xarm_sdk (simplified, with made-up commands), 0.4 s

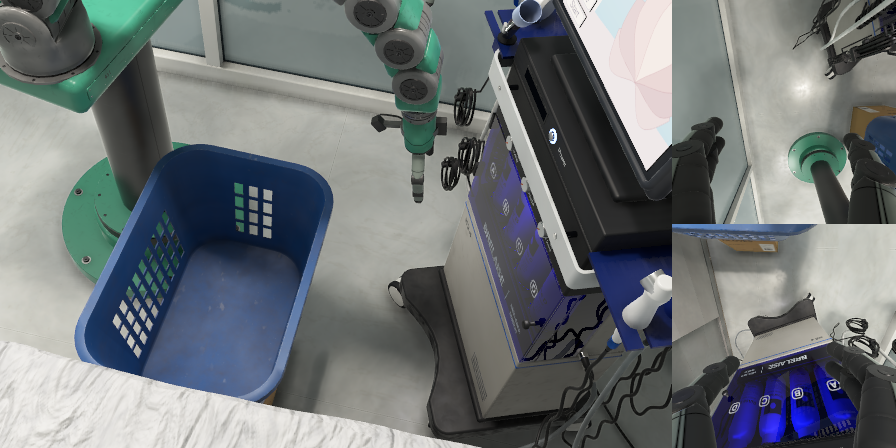R 753 -118 768, 17 3 -99, -24 97 -2, 95, tips 0 -58 146, 12 54 147, -12 54 147. L 618 383 804, 0 0 -100, 7 -100 0, 126, tips 0 75 145, 12 -74 147, -12 -74 147. Camera 876 -955 1779, -18 54 -82, 92 39 5
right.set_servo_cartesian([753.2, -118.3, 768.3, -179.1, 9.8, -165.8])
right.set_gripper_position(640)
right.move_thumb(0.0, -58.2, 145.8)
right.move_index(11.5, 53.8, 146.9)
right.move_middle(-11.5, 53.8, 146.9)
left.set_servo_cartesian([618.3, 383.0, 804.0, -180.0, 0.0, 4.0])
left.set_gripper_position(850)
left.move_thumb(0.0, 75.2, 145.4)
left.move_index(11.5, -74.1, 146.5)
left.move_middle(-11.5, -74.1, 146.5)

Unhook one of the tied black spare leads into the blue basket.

right.set_servo_cartesian([745.2, -22.3, 738.0, -180.3, 21.9, -158.5])
right.set_gripper_position(552)
right.move_thumb(0.0, -53.6, 145.8)
right.move_index(11.5, 46.6, 146.8)
right.move_middle(-11.5, 46.6, 146.8)
left.set_servo_cartesian([618.2, 383.1, 804.0, -180.0, 0.0, 4.0])
